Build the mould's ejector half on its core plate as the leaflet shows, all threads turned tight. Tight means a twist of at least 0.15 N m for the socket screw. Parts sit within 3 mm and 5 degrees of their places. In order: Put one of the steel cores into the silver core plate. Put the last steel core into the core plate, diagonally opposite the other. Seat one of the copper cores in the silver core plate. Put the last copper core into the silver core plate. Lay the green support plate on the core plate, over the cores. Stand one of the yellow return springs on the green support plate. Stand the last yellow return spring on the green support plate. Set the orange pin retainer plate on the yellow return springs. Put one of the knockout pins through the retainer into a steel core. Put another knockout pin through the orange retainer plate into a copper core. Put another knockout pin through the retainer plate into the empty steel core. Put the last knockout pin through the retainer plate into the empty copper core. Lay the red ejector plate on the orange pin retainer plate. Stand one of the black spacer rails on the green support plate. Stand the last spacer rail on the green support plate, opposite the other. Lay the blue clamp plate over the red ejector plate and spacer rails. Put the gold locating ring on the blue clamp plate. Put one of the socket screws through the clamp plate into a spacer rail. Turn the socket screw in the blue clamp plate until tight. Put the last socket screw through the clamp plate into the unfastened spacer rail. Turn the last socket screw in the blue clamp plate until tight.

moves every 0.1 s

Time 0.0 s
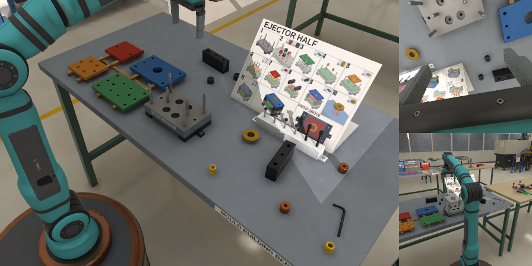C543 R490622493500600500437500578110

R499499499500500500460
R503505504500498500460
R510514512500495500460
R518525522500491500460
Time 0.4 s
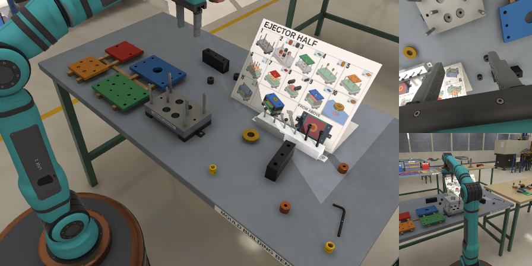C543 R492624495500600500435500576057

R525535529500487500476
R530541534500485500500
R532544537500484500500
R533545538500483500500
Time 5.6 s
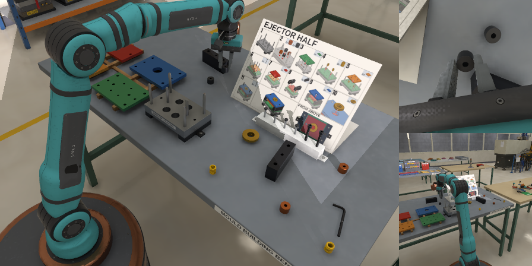C543 R522680530501600500402501521026

R453489447500507501500
R453490447500507501500
R452490447500507501500
R452490447500507500500
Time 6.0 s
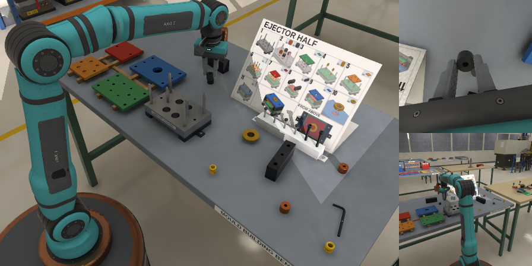C543 R507677513500600500404500528026

R452489447500507500500
R452489447499507500500
R453492448499507500500
R455497450499506500500
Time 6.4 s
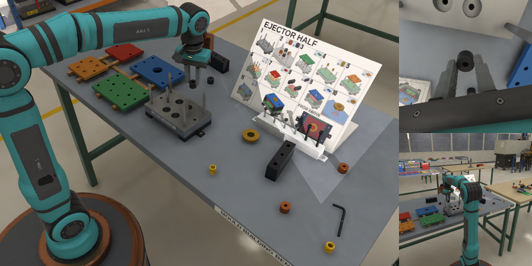C543 R492674496500600500407500536026

R463506459500505500500
R476516472
R487518485
R495513494
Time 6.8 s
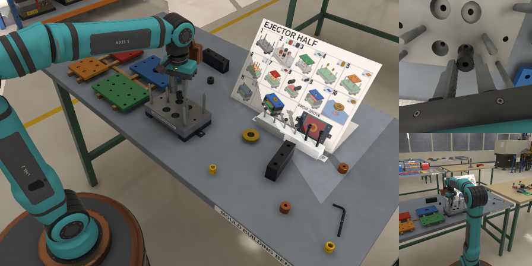C543 R482678485500600500408500540026

hold
hold
hold
R499501499
R498503499499501500500
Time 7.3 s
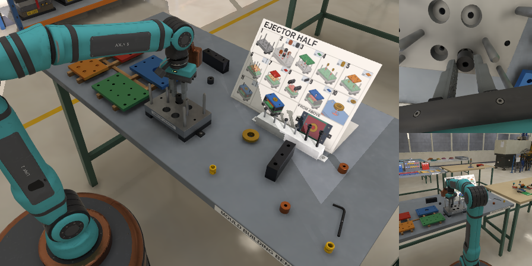C543 R482680485500600500408500540026

R498507499
R499509500
R499511500
R499511499
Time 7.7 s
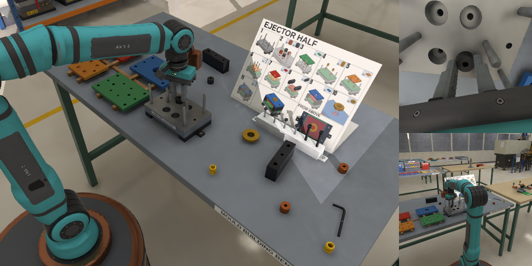C543 R482682485500600499409500541026

R499508499
hold
hold
hold
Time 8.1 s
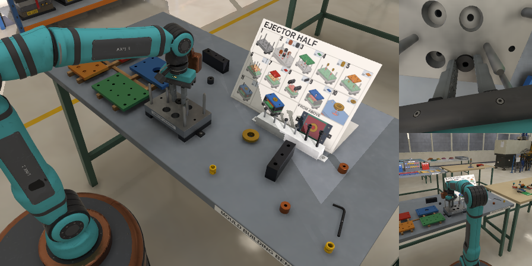C543 R482685484500600499409500541026

R499499500500500500510
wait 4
R500499499
hold
hold
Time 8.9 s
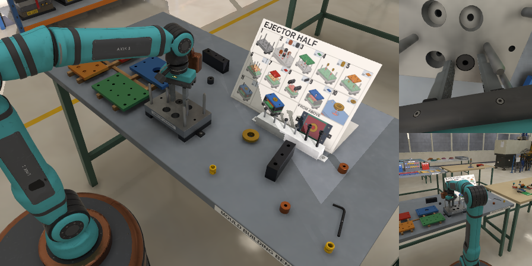C543 R482685485500600499409500541036

R502491504500500500507
R507484512
R516484527500501500500
R525491540501502500500
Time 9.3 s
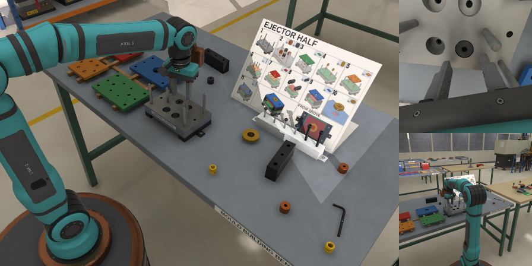C543 R485681490500600499409500541043

R530498550501503500500
R533501554500503500500
R533501555500503499500
R533501555500503499500
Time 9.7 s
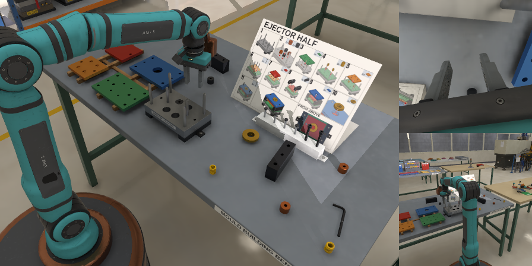C543 R496681507500600499410500544043

R533501555501503500500
R533502553501503500500
R531508550501503500500
R527514544
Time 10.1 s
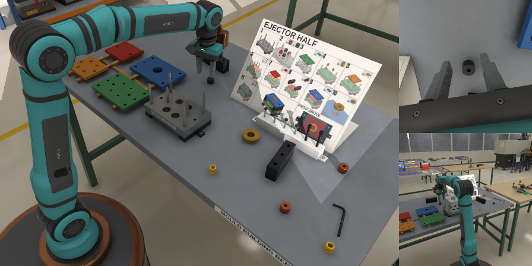C543 R505682523500600499412500547043

R519519531
R511521518
R504515507
hold
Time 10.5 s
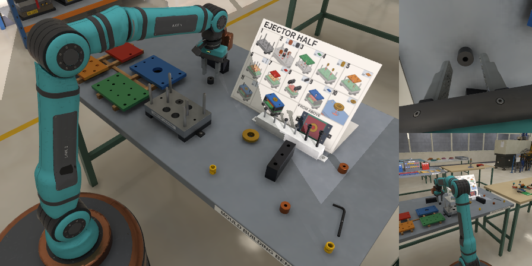C543 R510689531500600500412500548043

hold
R499500499
hold
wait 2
R500506499
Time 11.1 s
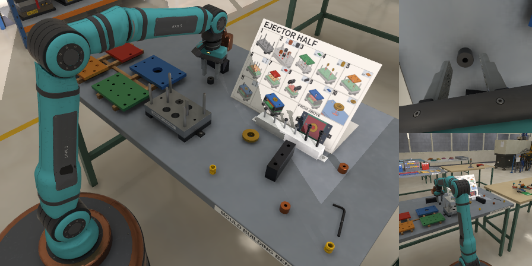C543 R510690531500600500412500548043

R500512499
R500512499
hold
hold
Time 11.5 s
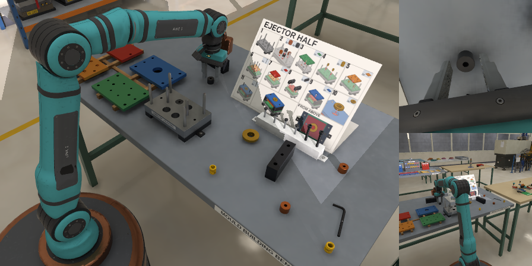C543 R511693531500600500412500548043

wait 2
R500499500500501500460
R500499500500501500460
R500499500500500500460
hold
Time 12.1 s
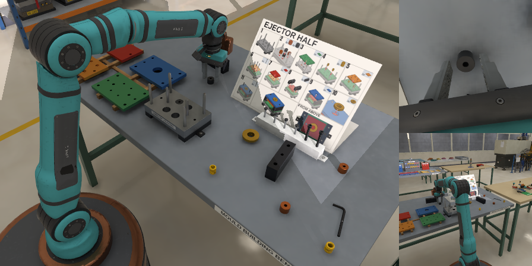C543 R511693531500600500413500549043

R499498499
hold
R499498499500500500472
hold
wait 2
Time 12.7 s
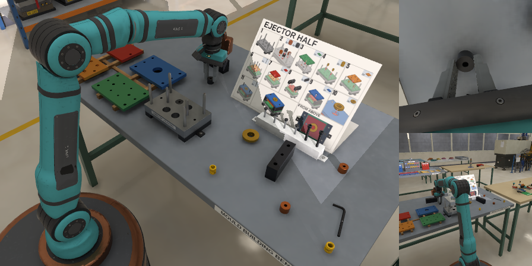C543 R511693531500600500412500548026

R497495493
R491489482
R484481467500499500500
R478473455
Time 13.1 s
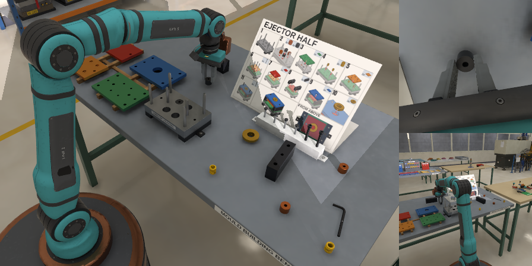C543 R508690525500600500412500548026

R474469446500498500500
R473467443500498500500
R471467442500497500500
R472466442
